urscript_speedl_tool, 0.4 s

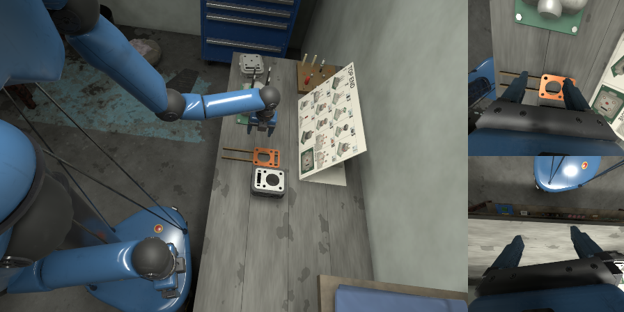R -95 853 134, 10 99 1, -14 0 99, 94. L 174 938 677, 2 99 11, 99 0 -11, 70. Base. Camera 1046, 7 86 51, 100 -8 0

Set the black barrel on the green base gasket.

speedl(in_tool([0.000, 0.000, 0.000, 0.00, 0.00, 0.00]), a=5) # right
rq_move(0) # right
speedl(in_tool([-0.226, 0.023, -0.027, 0.00, -0.12, 0.00]), a=5) # left
rq_move(65) # left
set_base([0.000, 0.000, 0.000])
